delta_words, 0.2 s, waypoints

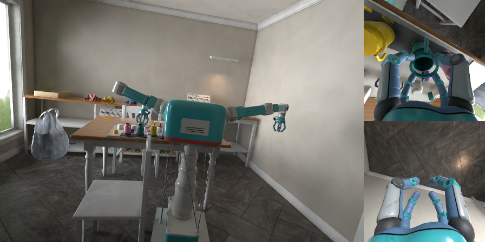R 921 316 1715, -1 100 -1, 31 1 95, 31, tips 0 -22 123, 22 0 123, 0 22 123, -22 0 123. L -315 377 1676, -13 99 -8, -14 -10 -98, 53, tips 0 33 123, 33 0 122, 0 -33 122, -33 0 123. Base. Camera 509, 2 19 98, 99 -12 0

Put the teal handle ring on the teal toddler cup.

R right 0m500499500r501500500 L down 1 away 1 tipaway 0 close 15t500478492i468500486m500531486r532500486 B500500500
